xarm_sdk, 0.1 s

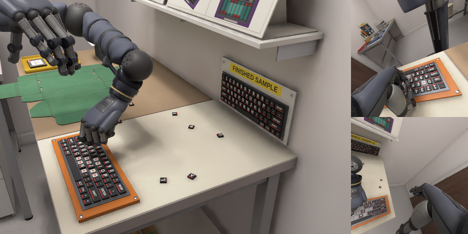R 517 35 313, 0 0 -100, 100 0 0, 96, tips 15 -12 123, 21 106 124, 4 106 125, -13 107 122, -28 104 102. L 483 210 37, -12 7 -99, 47 88 0, 4, tips 18 -32 107, 18 -59 108, 7 -43 68, -10 -41 60, -21 -40 55. Base. Camera 891 -382 485, -29 83 -47, 95 32 0
right.set_servo_cartesian([516.6, 34.5, 313.4, 180.0, 0.0, 90.0])
right.set_gripper_position(850)
right.move_thumb(14.9, -12.0, 123.1)
right.move_index(21.1, 105.6, 124.2)
right.move_middle(3.9, 106.3, 125.3)
right.move_ring(-12.5, 106.7, 121.6)
right.move_little(-28.1, 104.4, 102.2)
left.set_servo_cartesian([482.7, 209.9, 36.6, 179.8, -8.0, 151.8])
left.set_gripper_position(32)
left.move_thumb(18.0, -32.5, 106.8)
left.move_index(18.1, -58.7, 108.5)
left.move_middle(6.5, -43.4, 68.0)
left.move_ring(-9.9, -41.2, 60.0)
left.move_little(-21.2, -40.1, 54.5)
base.move(0.0, 0.0, 0.0)

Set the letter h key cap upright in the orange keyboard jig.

right.set_servo_cartesian([516.6, 34.5, 312.9, 180.0, 0.0, 90.0])
left.set_servo_cartesian([485.1, 164.5, 26.4, 179.8, -8.0, 139.3])
left.set_gripper_position(4)
left.move_thumb(17.7, -34.7, 104.7)
left.move_index(19.2, -54.7, 106.4)
left.move_middle(6.5, -43.5, 68.2)
left.move_ring(-10.5, -41.0, 59.8)
left.move_little(-20.8, -40.0, 54.4)
